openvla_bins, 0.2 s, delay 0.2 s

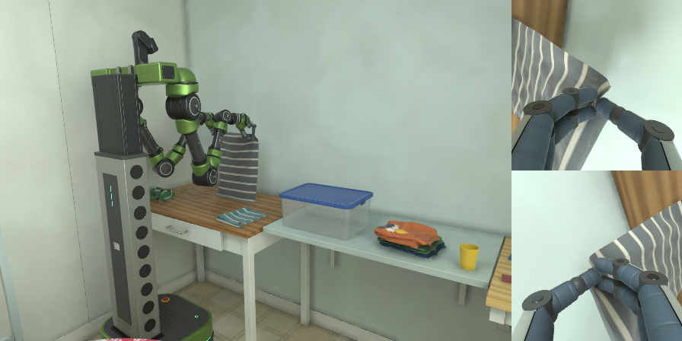R -17 -200 2131, 50 60 63, -64 74 -20, 0, tips 0 -5 141, 12 6 144, -12 7 145. L -219 -235 2319, 49 59 64, 27 -80 53, 0, tips 0 7 141, 12 -8 144, -12 -8 144. Base. Camera 1400, -2 -98 -20

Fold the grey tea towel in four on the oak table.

129 111 126 137 128 121 0 128 128 128 128 128 128 128 128 128 128 111 124 138 129 122 0 128 128 128 128 128 128 128 128 128 128 128 128
